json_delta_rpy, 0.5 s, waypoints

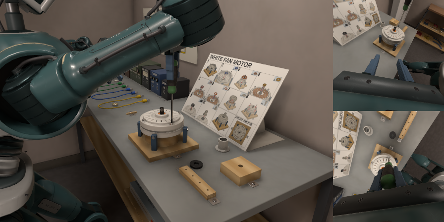R 413 -85 265, 1 0 -100, -78 -63 0, 29. L 324 230 193, 33 -77 -55, -92 -40 1, 48. Base. Camera 50 -731 436, 44 82 -36, 88 -47 0

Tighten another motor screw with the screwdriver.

{"right": {"position": {"x": -2.3, "y": -0.5, "z": -2.1}, "rotation": {"roll": -0.1, "pitch": 0.5, "yaw": -67.7}, "grip": 0.01}, "left": {"position": {"x": 0.2, "y": 0.0, "z": 0.1}}, "base": {"forward": 0.0, "left": 0.2, "turn_left": 0.0}}
